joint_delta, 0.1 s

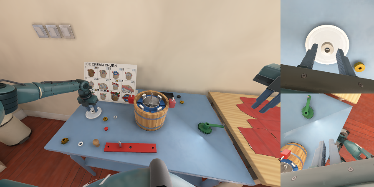R joints 109 70 -86 111 -75 108 -80, 388 -331 331, 0 0 -100, -84 -55 0, 10. L joints 85 51 -112 65 99 -65 14, 528 412 36, 0 0 -100, 1 -100 0, 44. Torso joints 363. Base. Head 9 39. Camera 114 13 562, 77 12 -63, 15 -99 0

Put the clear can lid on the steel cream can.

R500500500500500500500501 L486493501490497511499500 B500500500
